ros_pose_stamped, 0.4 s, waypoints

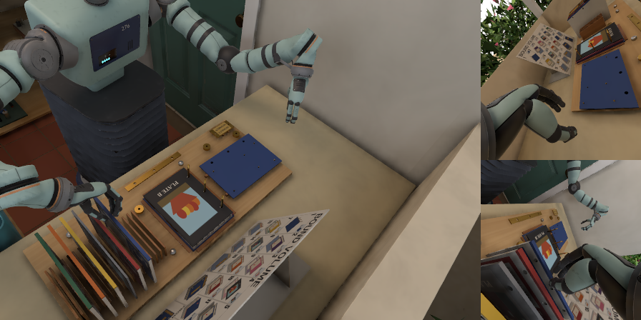R 521 -393 183, 38 2 -92, 11 99 6, 9, tips 13 29 105, 18 50 105, 4 50 105. L 659 175 167, 0 0 -100, -53 85 0, 39, tips 12 -14 104, 18 -65 105, 4 -65 106. Base. Camera 910 -554 858, -29 55 -78, 81 58 10
right_pose: {position: {x: 0.5211, y: -0.3930, z: 0.1830}, orientation: {x: 0.060, y: 0.979, z: 0.021, w: 0.193}}
right_gripper: {position: 0.0089}
right_thumb: {thumb_x: 0.0128, thumb_y: 0.0286, thumb_z: 0.1046}
right_index: {index_x: 0.0179, index_y: 0.0500, index_z: 0.1052}
right_middle: {middle_x: 0.0040, middle_y: 0.0503, middle_z: 0.1054}
left_pose: {position: {x: 0.6591, y: 0.1751, z: 0.1675}, orientation: {x: -0.274, y: 0.962, z: 0.001, w: 0.001}}
left_gripper: {position: 0.0393}
left_thumb: {thumb_x: 0.0123, thumb_y: -0.0136, thumb_z: 0.1040}
left_index: {index_x: 0.0177, index_y: -0.0655, index_z: 0.1052}
left_middle: {middle_x: 0.0036, middle_y: -0.0655, middle_z: 0.1056}
base: {forward: 0.0000, left: 0.0000, turn_left: 0.000}

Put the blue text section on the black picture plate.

right_pose: {position: {x: 0.5215, y: -0.3905, z: 0.1831}, orientation: {x: 0.060, y: 0.979, z: 0.021, w: 0.193}}
right_gripper: {position: 0.0083}
right_thumb: {thumb_x: 0.0129, thumb_y: 0.0286, thumb_z: 0.1046}
right_index: {index_x: 0.0179, index_y: 0.0503, index_z: 0.1050}
right_middle: {middle_x: 0.0040, middle_y: 0.0507, middle_z: 0.1051}
left_pose: {position: {x: 0.6593, y: 0.1753, z: 0.1674}, orientation: {x: -0.274, y: 0.962, z: 0.001, w: 0.001}}
left_thumb: {thumb_x: 0.0124, thumb_y: -0.0134, thumb_z: 0.1040}
left_index: {index_x: 0.0177, index_y: -0.0657, index_z: 0.1052}
left_middle: {middle_x: 0.0036, middle_y: -0.0657, middle_z: 0.1056}
base: {forward: 0.0000, left: -0.0001, turn_left: 0.000}
